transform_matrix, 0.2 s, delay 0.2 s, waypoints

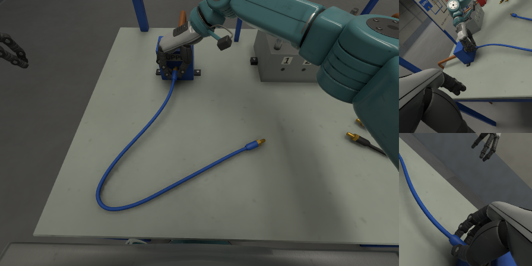R 583 80 55, -3 12 -99, -1 99 12, 10, tips 18 34 124, 27 60 126, 5 59 124. L 449 420 166, 0 0 -100, -65 76 0, 96, tips 15 12 123, 21 -104 125, 4 -107 125. Base. Head 1 59. Camera 166 1 420, 52 1 -86, 2 -100 0
right matrix: -0.999 -0.014 -0.033 0.583 -0.018 0.993 0.121 0.080 0.031 0.121 -0.992 0.055; gripper: 0.010; thumb: 0.018 0.034 0.124; index: 0.027 0.060 0.126; middle: 0.005 0.059 0.124
left matrix: -0.763 -0.646 0.003 0.449 -0.646 0.763 0.001 0.420 -0.003 -0.001 -1.000 0.166; gripper: 0.096; thumb: 0.015 0.012 0.123; index: 0.021 -0.104 0.125; middle: 0.004 -0.107 0.125
base: 0.000 0.000 0.000
head: 0.020 1.030

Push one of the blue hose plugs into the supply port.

right matrix: -1.000 -0.009 -0.028 0.586 -0.013 0.993 0.121 0.078 0.027 0.121 -0.992 0.055; gripper: 0.011; thumb: 0.017 0.033 0.124; index: 0.024 0.062 0.126; middle: 0.006 0.060 0.124
left matrix: -0.764 -0.646 -0.009 0.450 -0.646 0.763 0.009 0.420 0.001 0.013 -1.000 0.164; index: 0.021 -0.106 0.124
head: 0.019 1.029
